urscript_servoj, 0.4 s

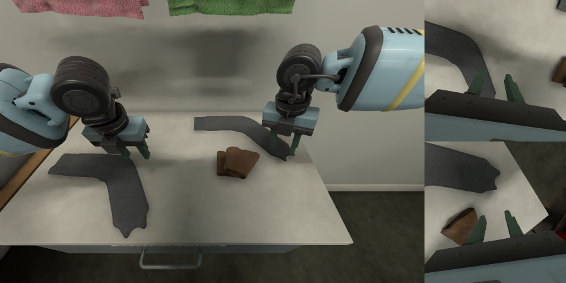R joints 139 35 -106 101 -78 91 -87, 505 -194 884, -8 -15 -98, -49 -85 17, 41. L joints 113 47 -72 119 82 -100 70, 477 200 885, 13 0 -99, 1 -100 0, 42. Torso joints 323. Base. Head 0 48. Camera 219 0 1221, 67 0 -74, 0 -100 0
servoj([2.4311, 0.6135, -1.8554, 1.7616, -1.3527, 1.5907, -1.5242]) # right
rq_move(160) # right
servoj([1.9717, 0.8148, -1.2529, 2.0799, 1.4332, -1.7515, 1.2279]) # left
rq_move(157) # left
set_torso([0.323])
set_base([0.000, 0.000, 0.0000])
set_head([0.0004, 0.8383])

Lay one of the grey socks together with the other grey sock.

servoj([2.4211, 0.6274, -1.8573, 1.7518, -1.3614, 1.5738, -1.5087]) # right
servoj([1.9709, 0.7744, -1.2614, 2.0304, 1.4029, -1.7433, 1.2146]) # left
rq_move(164) # left
set_base([0.000, 0.000, 0.0001])
